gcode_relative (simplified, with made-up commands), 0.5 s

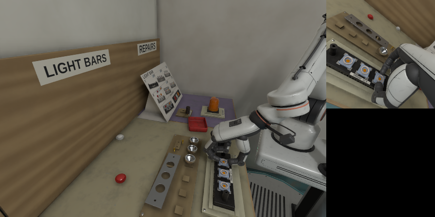R 294 378 32, -1 0 -100, 97 23 -1, 13, tips 24 41 155, 25 88 156, 9 63 92, -14 60 81, -31 58 74. Base. Camera 239 851 471, 50 -74 -45, -83 -56 0

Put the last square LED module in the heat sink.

G91 G1 X0.0 Y0.0 Z0.0 A0.0 B0.0 C0.0 S16.1
M100 (thumb) -1.1 -6.1 1.3
M100 (index) -0.8 5.9 1.5
